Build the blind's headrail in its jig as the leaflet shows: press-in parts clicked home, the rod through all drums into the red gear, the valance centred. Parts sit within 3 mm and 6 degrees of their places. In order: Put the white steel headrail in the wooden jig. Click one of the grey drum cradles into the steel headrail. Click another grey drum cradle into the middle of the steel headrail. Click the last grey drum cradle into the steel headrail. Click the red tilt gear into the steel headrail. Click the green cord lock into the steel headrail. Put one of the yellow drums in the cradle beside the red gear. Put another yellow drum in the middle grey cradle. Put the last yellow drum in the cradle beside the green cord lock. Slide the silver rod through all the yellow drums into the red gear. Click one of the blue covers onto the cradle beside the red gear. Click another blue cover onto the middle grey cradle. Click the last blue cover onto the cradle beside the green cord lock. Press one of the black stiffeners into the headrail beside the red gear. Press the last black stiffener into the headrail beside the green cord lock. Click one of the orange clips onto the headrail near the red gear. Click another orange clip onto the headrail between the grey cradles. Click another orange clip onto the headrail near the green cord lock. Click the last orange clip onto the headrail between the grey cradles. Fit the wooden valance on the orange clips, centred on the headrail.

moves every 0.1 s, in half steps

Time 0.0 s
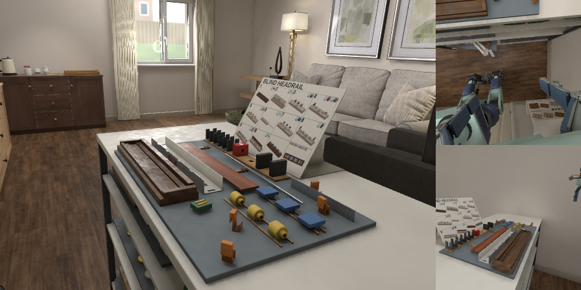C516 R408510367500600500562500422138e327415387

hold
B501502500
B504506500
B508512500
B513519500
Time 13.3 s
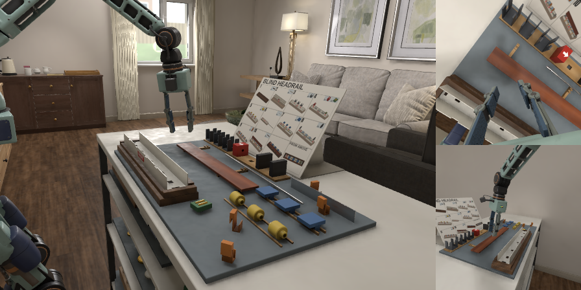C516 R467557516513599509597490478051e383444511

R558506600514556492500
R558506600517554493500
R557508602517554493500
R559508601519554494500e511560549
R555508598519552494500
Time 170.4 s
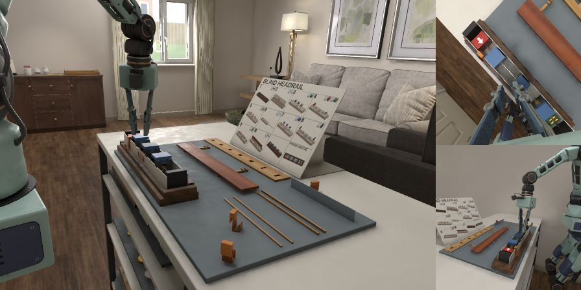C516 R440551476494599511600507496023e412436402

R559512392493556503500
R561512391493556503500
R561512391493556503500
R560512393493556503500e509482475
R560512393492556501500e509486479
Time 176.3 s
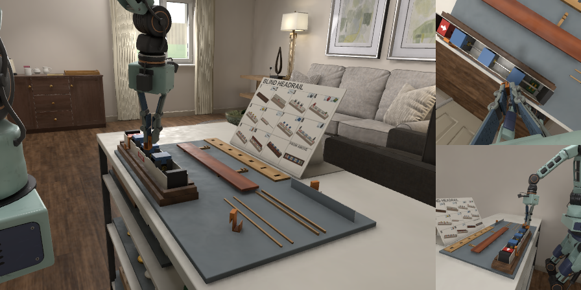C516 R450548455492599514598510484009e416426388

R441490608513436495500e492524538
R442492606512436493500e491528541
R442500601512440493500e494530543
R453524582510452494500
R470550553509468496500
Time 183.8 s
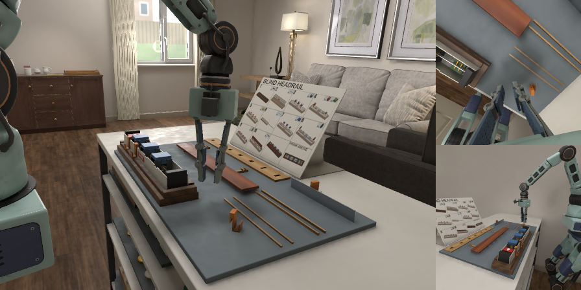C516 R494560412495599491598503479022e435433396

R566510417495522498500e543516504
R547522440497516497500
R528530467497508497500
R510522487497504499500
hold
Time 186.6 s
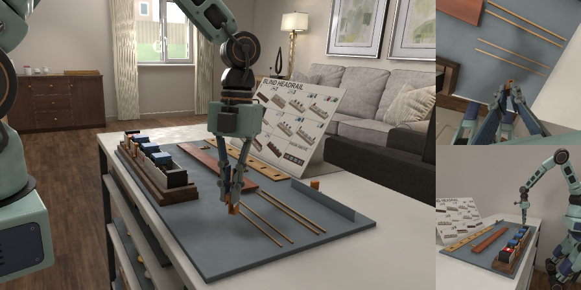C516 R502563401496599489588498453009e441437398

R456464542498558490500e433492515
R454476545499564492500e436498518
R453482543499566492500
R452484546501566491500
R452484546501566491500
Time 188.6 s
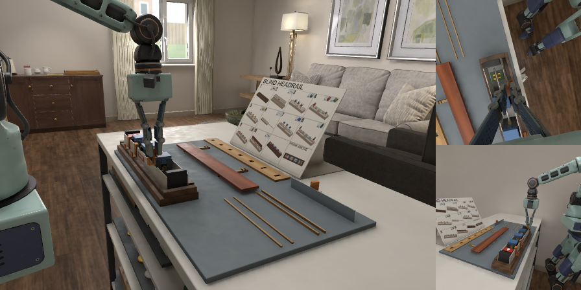C516 R455557442504600492412500453009e380454410

R500526500
hold
R499500498
hold
hold
R503502501
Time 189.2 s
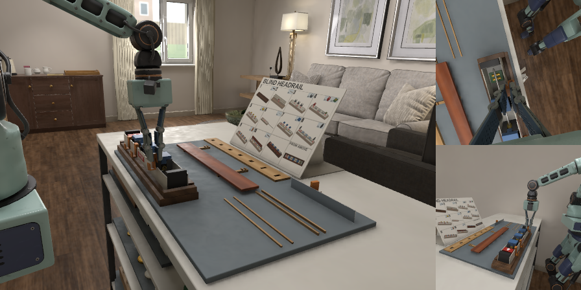C516 R455559442504600493412500453009e381455411

R505504502
R507506501499500503500
R506506500
R504510500
R503514501
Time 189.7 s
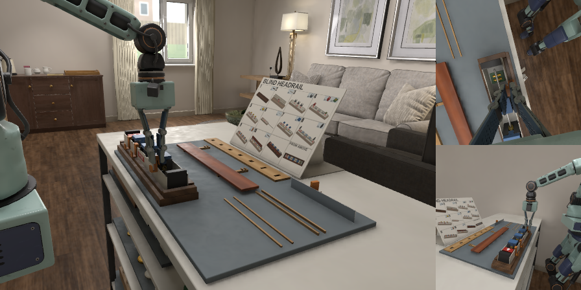C516 R457561442503600492412499453009e383456412

R503516501
R500514500
R500512500
R500510500
R499506503
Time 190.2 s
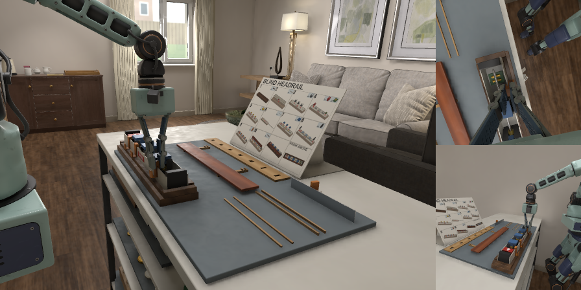C516 R457564442503600492412499453009e383457414

R498502505
R498500505
R498502505502500499500
R499502503511500506500
R500504500522500511500e530466488
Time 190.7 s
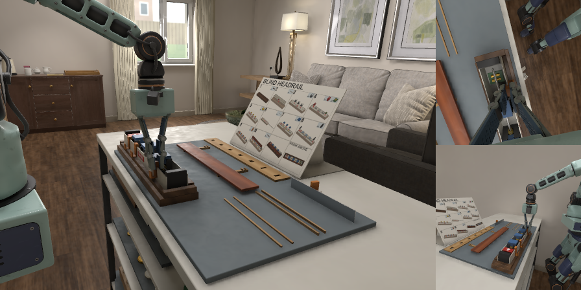C516 R456565443501600496412499453009e384456413

R501504497525500514500
R502504499524500512500
R501508497514500507500
R501512497505500502500
R501520497
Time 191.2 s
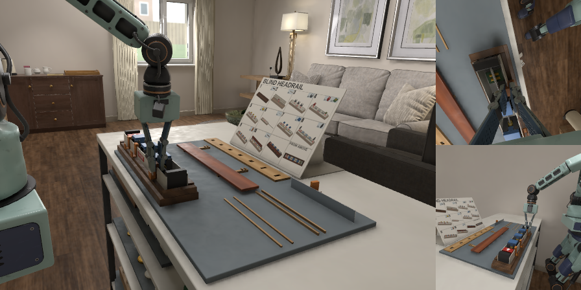C516 R456565443492599513412499453009e393448410

R501526497498500501500
R503526497
hold
R501518497
R501510497
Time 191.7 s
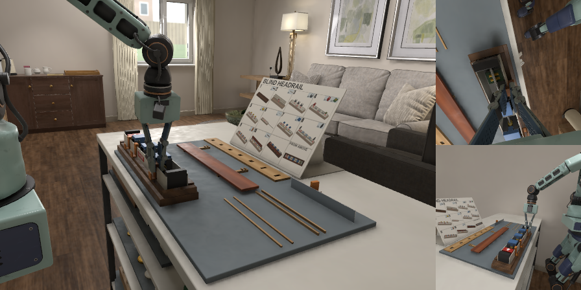C516 R456565443492599513412499453009e393448410

R501502497
R501496497e492504501
R503494497
hold
hold
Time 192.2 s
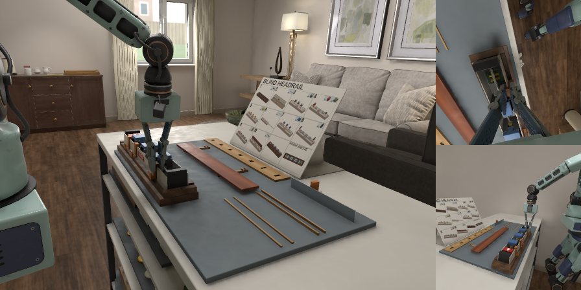C516 R457565442492599512412498453009e393448410

hold
hold
R500500500
R500504500499500498510
R500504500499500498507
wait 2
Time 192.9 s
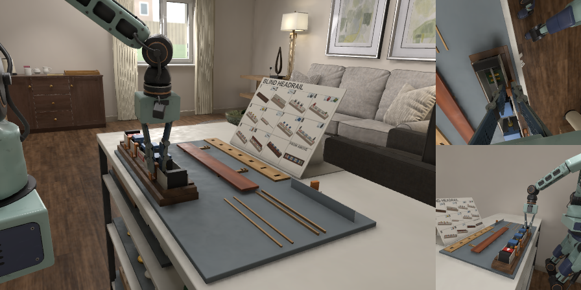C516 R457566442492599512412499453017e392449411

hold
hold
R500496500
R500476500
R502452499
R510436498500496500500
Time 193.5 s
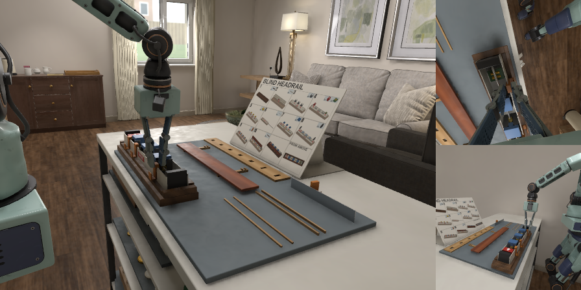C516 R457560442493599512412499453016e391446408

R525436498499488498506e506478483
R564460498500474494500e535494505
R601490498500460489500e569506526
R619510495498454490500e586516536
R623516495497452488500e592522536
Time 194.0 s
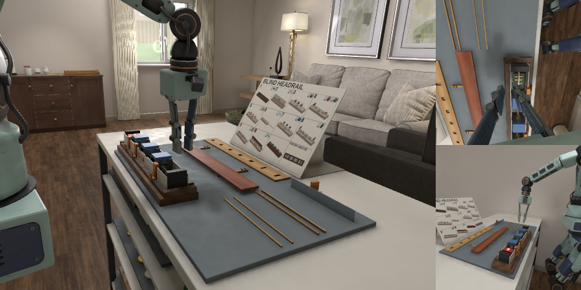C516 R477552442496599511429504430022e405445410

R623518495499450487500e592526529
R625518494499450487500e592528525
R624518492497450486500e590532519
R625518494497450486500e591534512
R626520496497450488500e594540507
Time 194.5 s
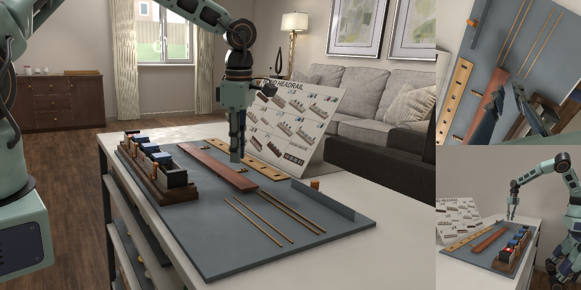C516 R512557441502600508470508405022e431454417

R623518495497450488500e591542502
R623518495497448486500
R624520497495450487500
R618520497495452489500
R609518497495456489500
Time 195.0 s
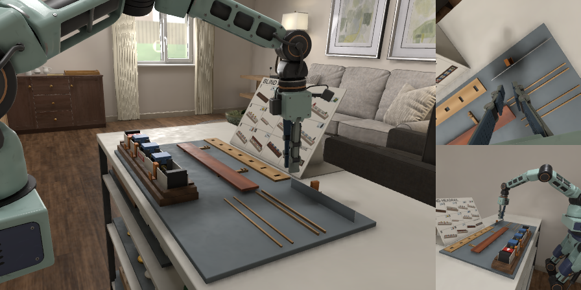C516 R545562439509599506517504402022e458467415

R584518498496466491500
R554518500497478493500
R525512503500490496500
hold
hold
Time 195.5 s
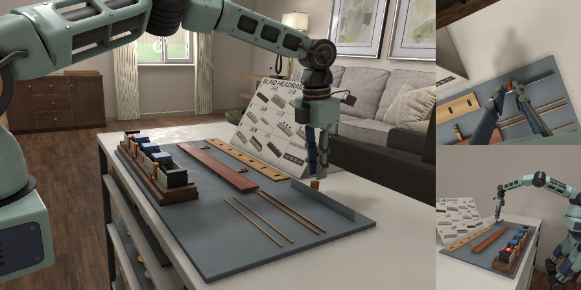C516 R559565439512599506535501406022e468475411

hold
hold
R500518500e499512507
R502534499501500497500e500520511
R501540502
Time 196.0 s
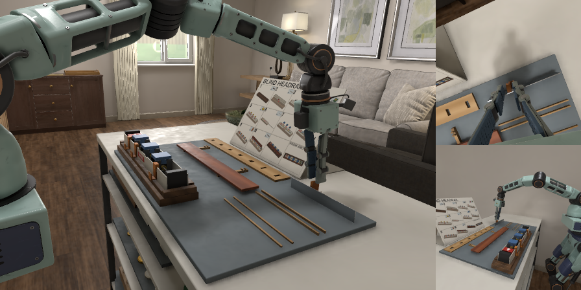C516 R558568439513599506535501406023e468477412

R498532501
R500518500
R500506500500500500478
R500500500
hold
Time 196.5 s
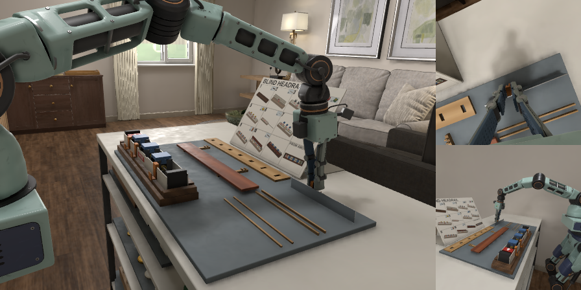C516 R559573439514599506535501406010e468479413

hold
hold
hold
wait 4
R500496500
R500476500
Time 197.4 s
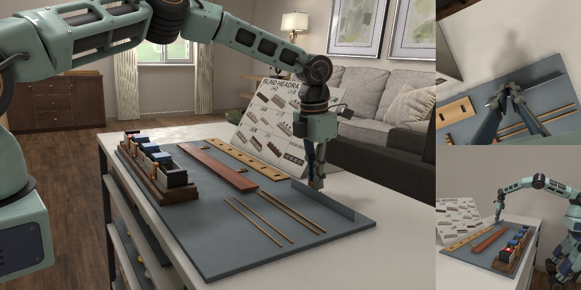C516 R559573439514599506535501406009e468478413

R500454500
R496440502
R491434504501504502500
R464440508502514504500
R434450512504524505500
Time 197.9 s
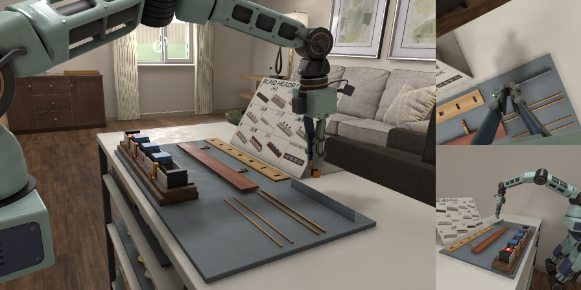C516 R555558440513599507530503405009e464469412

R404466520504534505500e417452525
R389482524504540509500e409462526
R381490527504542509500e408466523
R381490525502544510500e407468516
R382490524502544510500e411474510
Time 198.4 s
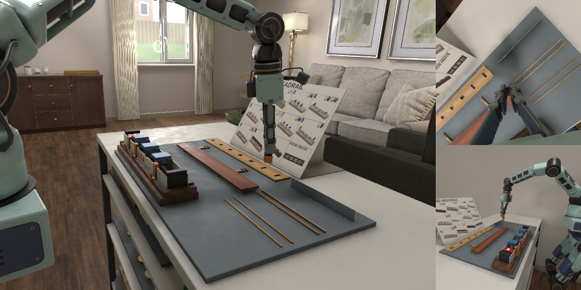C516 R525552446509599507494508400009e439457417

R381492527502544510500e411476504
R381492527502542510500e411480499
R381492525502542510500e412482497
R381492525502542510500e413484492
R383490526502542510500e415488487
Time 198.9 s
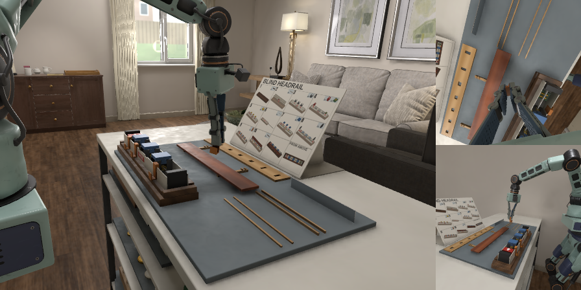C516 R492549452503600507454508412009e413451416

R383490526502542510500e418492484
R381492527502542510500e419494481
R381492525500544511500e420498479
R383492526499544509500e424502477
R389498524499540509500e430504477
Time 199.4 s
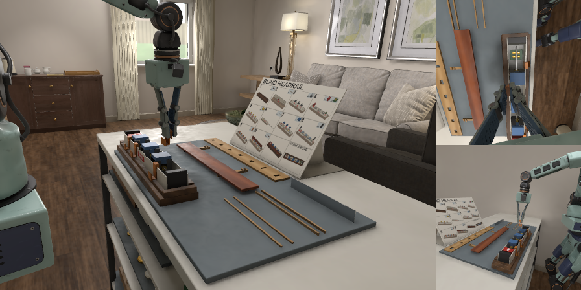C516 R460547459498600507422503438009e390449411

R401508521499536509500e441510483
R437530515500524506500
R473550507500510504500
R494554502
R500546500
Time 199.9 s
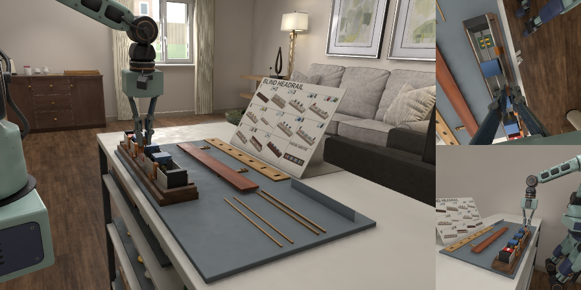C516 R445556462495600507412498453009e382454410

R500526500
hold
hold
hold
hold
R503502501499500498500
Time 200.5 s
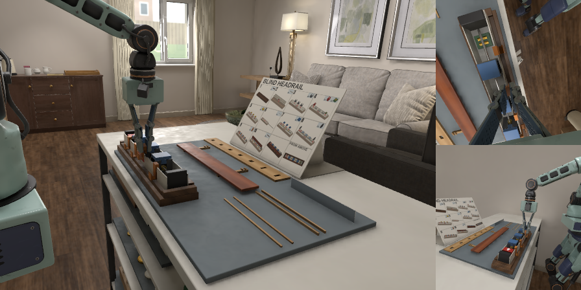C516 R445559462495600507412499453009e382455411

R505502502497500497500
R507504501
R507506501497500499500
R503510501
R500512500
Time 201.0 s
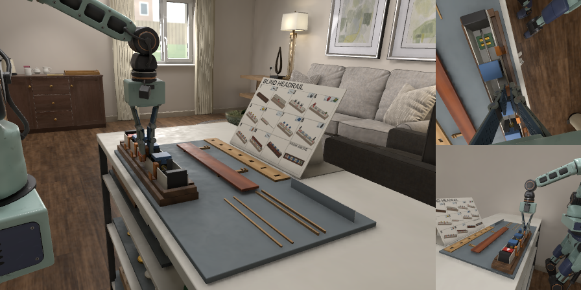C516 R446561463496600505412499453009e382457413

R500514500
R500514500e495512504
R500512500
R500512500
R501508497
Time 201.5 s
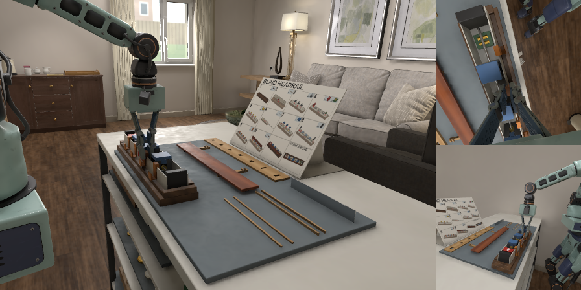C516 R446565463496600505412499453009e382459414

R502502495
R504498494
R504498494499500498500
R501500497489500494500
R500502500478500488500
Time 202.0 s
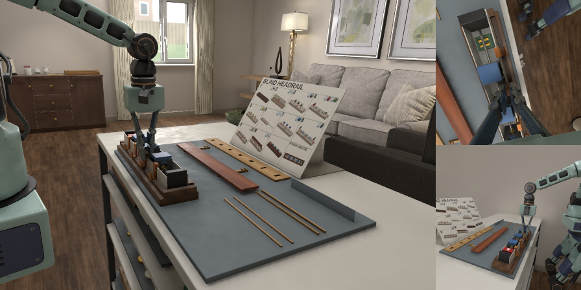C516 R446564462499600500412499453009e381460414

R500502500472500485500
R500504500477500486500
R500508500486500493500
R500512500
R500518500
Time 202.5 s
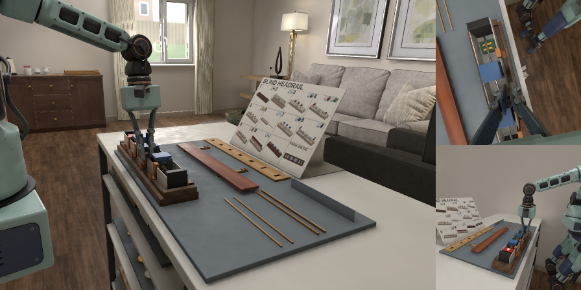C516 R446565462507599486412500453009e378469418

R499526503
hold
hold
R500518500
R500510500
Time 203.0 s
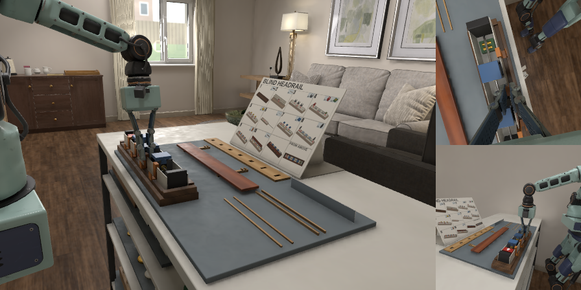C516 R446565463507599486412500453009e379469418

R500502500
R500494500e494504500
Re494504500
hold
hold
hold
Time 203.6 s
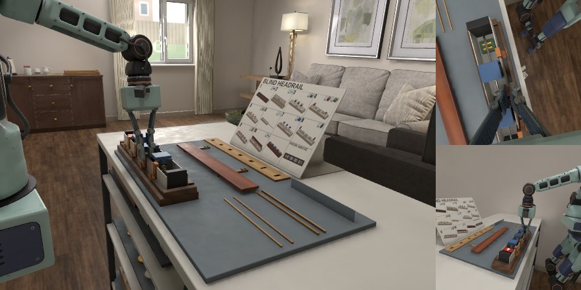C516 R446565463507599486412499453009e378469418

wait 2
R500498500
R500500500499500498510
R500500500499500498507
R498500501
hold
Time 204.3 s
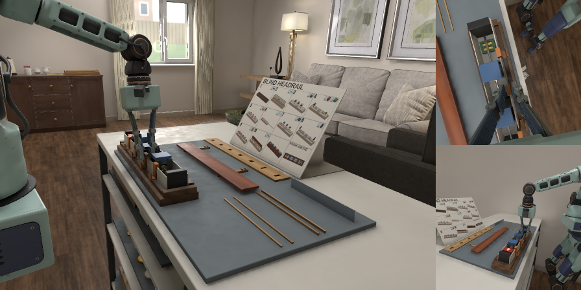C516 R446565463508599485412500453016e378469418

R500502500
hold
R500496500
R500478500
R500456500
R506442504501500502500
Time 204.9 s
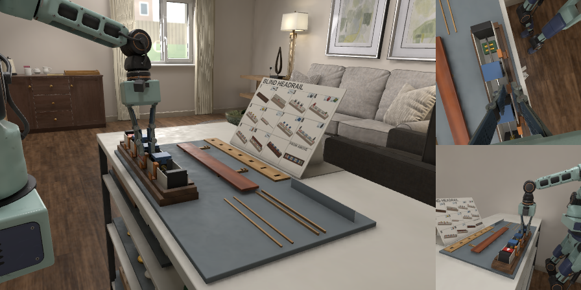C516 R446560463508599486412500453016e378467417

R517442510503500503540
R548472528509500505540e545492516
R576508544512500508540e571512536
R593534553514500507540e590522545
R594542555516500508500e596526541
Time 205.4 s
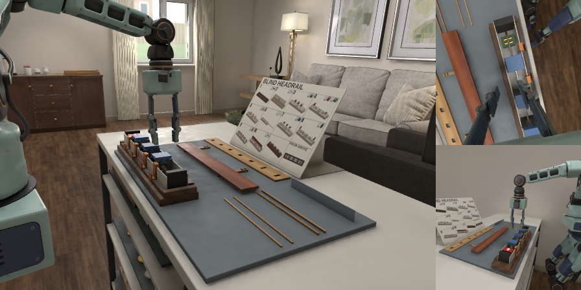C516 R461556472503600494412499453055e393466422

R593544553516498508500e601534536
R594546555516498508500e603538529
R593546553518500508500e602542523
R585544550518500508500
R563540539513500505500
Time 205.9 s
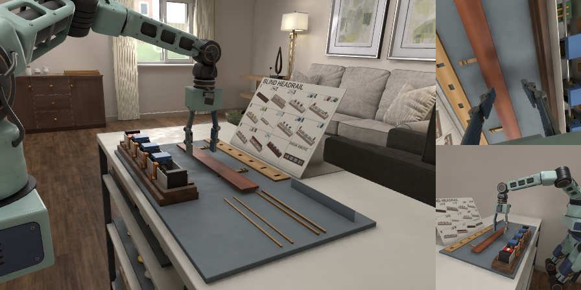C516 R486568486494600508412498452068e422477430

R540532525510500503500
R518518512
hold
hold
hold
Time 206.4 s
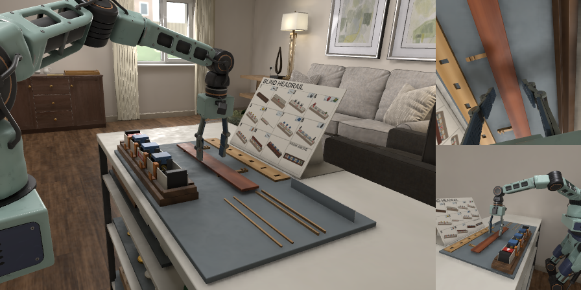C516 R491572490493599512412499452068e428481430

hold
hold
R500510500501500502500
R502520499
R502524499
